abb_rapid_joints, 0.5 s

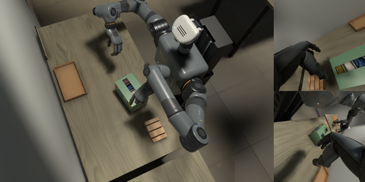R joints -7 70 28 124 -65 93 98, 347 -256 1009, 36 5 -93, -30 95 -6, 50, tips 17 14 124, 27 80 125, 6 80 125, -16 80 121. L joints 107 77 -69 143 -91 98 -72, 332 104 1021, 1 0 -100, -94 -34 -1, 61, tips 17 6 124, 28 -98 125, 6 -44 75, -13 -40 67. Torso joints 562. Base. Camera 584 490 2158, -21 -35 -91, -92 39 6
T_ROB_R: MoveAbsJ [-7.1,70.2,28.2,124.3,-64.7,93.3,98.3], vmax, fine, tool0;
T_ROB_R: g_MoveTo 49.7;
T_ROB_R: Set_thumb [16.8,13.8,123.5];
T_ROB_R: Set_index [26.6,80.0,124.6];
T_ROB_R: Set_middle [5.6,80.0,124.9];
T_ROB_R: Set_ring [-15.6,80.1,121.2];
T_ROB_L: MoveAbsJ [106.8,77.1,-68.9,143.5,-90.7,98.2,-71.8], vmax, fine, tool0;
T_ROB_L: g_MoveTo 61.0;
T_ROB_L: Set_thumb [16.9,6.4,123.8];
T_ROB_L: Set_index [28.3,-98.4,125.2];
T_ROB_L: Set_middle [5.6,-43.8,74.9];
T_ROB_L: Set_ring [-13.1,-40.0,66.7];
Set_torso [561.9];
Set_base [0.0,0.0,0.0];

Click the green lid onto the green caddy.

T_ROB_R: MoveAbsJ [-7.1,70.2,28.1,124.3,-64.8,93.3,98.4], vmax, fine, tool0;
T_ROB_R: Set_thumb [16.9,13.7,123.5];
T_ROB_R: Set_index [26.7,80.2,124.6];
T_ROB_R: Set_ring [-15.7,79.7,121.2];
T_ROB_L: MoveAbsJ [91.3,76.5,-52.7,143.6,-93.3,105.7,-75.4], vmax, fine, tool0;
T_ROB_L: g_MoveTo 61.1;
T_ROB_L: Set_thumb [17.0,6.6,123.8];
T_ROB_L: Set_index [28.0,-98.4,125.2];
T_ROB_L: Set_middle [5.6,-43.8,74.3];
T_ROB_L: Set_ring [-13.3,-39.9,66.0];
